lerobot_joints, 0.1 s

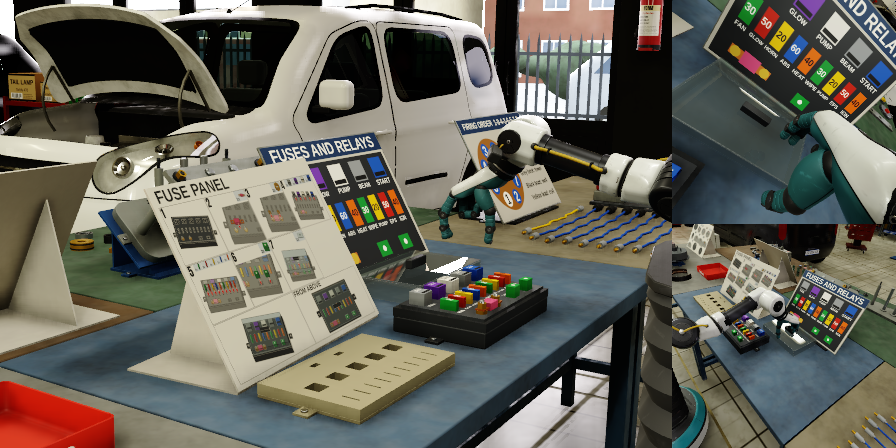R joints 23 48 79 43 -68 3, 515 -561 102, 0 1 -100, 98 -20 0, 71, tips 15 5 124, 23 91 125, 6 91 125, -10 41 66, -21 39 59. Torso joints 398. Base. Camera 104 1147 457, 37 -91 -19, -93 -37 1
{"j1.pos": 23.5, "j2.pos": 47.9, "j3.pos": 79.3, "j4.pos": 43.4, "j5.pos": -68.3, "j6.pos": 3.3, "grip.pos": 74, "thumb_x.pos": 14.9, "thumb_y.pos": 4.9, "thumb_z.pos": 124.4, "index_x.pos": 23.3, "index_y.pos": 90.9, "index_z.pos": 125.3, "middle_x.pos": 6.0, "middle_y.pos": 91.0, "middle_z.pos": 125.1, "ring_x.pos": -10.0, "ring_y.pos": 40.5, "ring_z.pos": 66.0, "little_x.pos": -21.0, "little_y.pos": 39.5, "little_z.pos": 59.4, "t1.pos": 398.3, "forward.pos": 0.0, "left.pos": 0.0, "turn_left.pos": 0.0}

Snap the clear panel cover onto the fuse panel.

{"j1.pos": 34.6, "j2.pos": 38.2, "j3.pos": 69.7, "j4.pos": 33.1, "j5.pos": -70.0, "j6.pos": -1.2, "grip.pos": 49, "thumb_x.pos": 14.9, "thumb_y.pos": 19.4, "thumb_z.pos": 124.3, "index_x.pos": 23.3, "index_y.pos": 78.7, "index_z.pos": 125.3, "middle_x.pos": 6.0, "middle_y.pos": 78.7, "middle_z.pos": 125.1, "ring_x.pos": -10.1, "ring_y.pos": 40.6, "ring_z.pos": 66.2, "little_x.pos": -21.5, "little_y.pos": 39.6, "little_z.pos": 58.7, "t1.pos": 398.4, "forward.pos": 0.1, "left.pos": 0.0, "turn_left.pos": 0.0}
